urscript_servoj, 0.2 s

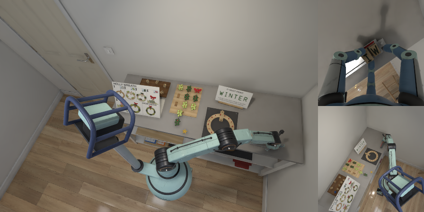R joints 64 62 61 11 35 82, 323 -668 896, 19 -30 -93, -89 -46 -4, 43, tips 0 -24 146, 36 21 147, -19 12 146. Torso joints 316. Base. Camera -184 -210 2266, 41 27 -87, 27 -95 -17
servoj([1.1221, 1.0737, 1.0728, 0.1929, 0.6062, 1.4277])
rq_move(178)
set_thumb([0.000, -0.024, 0.146])
set_index([0.036, 0.021, 0.147])
set_middle([-0.019, 0.012, 0.146])
set_torso([0.316])
set_base([0.000, 0.000, 0.0000])

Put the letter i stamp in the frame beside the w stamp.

servoj([1.1231, 1.0778, 1.0799, 0.2065, 0.5893, 1.4160])
rq_move(205)
set_thumb([0.000, -0.016, 0.144])
set_middle([-0.013, 0.003, 0.142])
